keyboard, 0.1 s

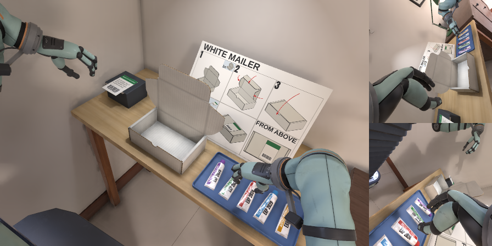R 190 489 292, 14 97 20, -83 0 56, 36, tips 13 15 105, 18 63 106, 3 64 105. L -230 330 495, 19 93 32, -96 25 -16, 26, tips 13 -20 104, 18 -59 105, 4 -58 105. Base. Camera 1384, 5 70 71, 100 -7 0

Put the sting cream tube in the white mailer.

R> x1 L> w1 B 13 11 1.5
